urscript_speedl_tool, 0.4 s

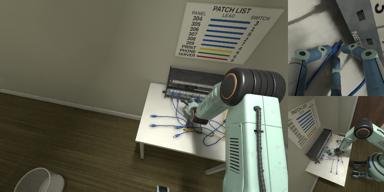R 328 739 503, 16 65 74, 92 -38 14, 23, tips 0 -18 146, 18 10 146, -17 10 147. Base. Camera 758, 0 78 62, 100 0 0

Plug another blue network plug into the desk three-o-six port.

speedl(in_tool([0.000, -0.002, -0.001, 0.00, 0.00, 0.00]), a=5)
rq_move(228)
set_thumb([0.000, 0.011, -0.001])
set_index([-0.009, -0.006, 0.000])
set_middle([0.014, -0.008, -0.001])
set_base([0.000, 0.000, 0.000])
